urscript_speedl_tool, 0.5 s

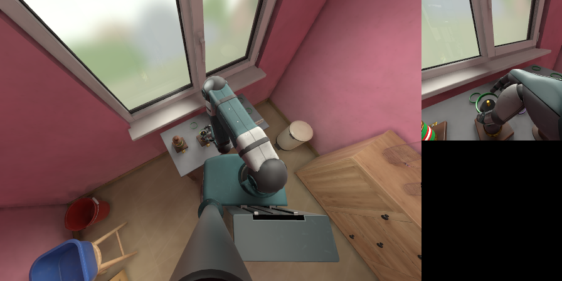R -46 886 406, -69 69 20, 28 0 96, 36, tips 16 12 124, 15 82 126, 6 44 71. Camera 1023, 0 93 36, 100 0 0

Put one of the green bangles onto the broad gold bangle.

speedl(in_tool([-0.008, -0.001, 0.008, 0.00, 0.00, 0.00]), a=5)
rq_move(166)
set_thumb([0.000, 0.000, 0.000])
set_index([0.000, 0.000, 0.000])
set_middle([0.000, 0.000, 0.000])
